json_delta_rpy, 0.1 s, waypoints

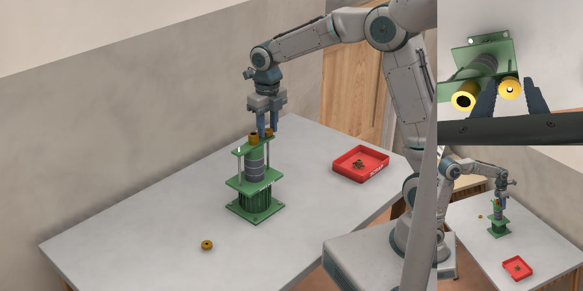R 489 220 1023, 0 0 -100, 32 -95 0, 37. Camera -646 733 1719, 82 -26 -51, -34 -94 -6

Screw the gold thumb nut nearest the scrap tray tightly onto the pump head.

{"arm": {"position": {"x": -0.1, "y": 0.2, "z": 0.2}, "rotation": {"roll": 0.0, "pitch": 0.1, "yaw": 18.1}}}
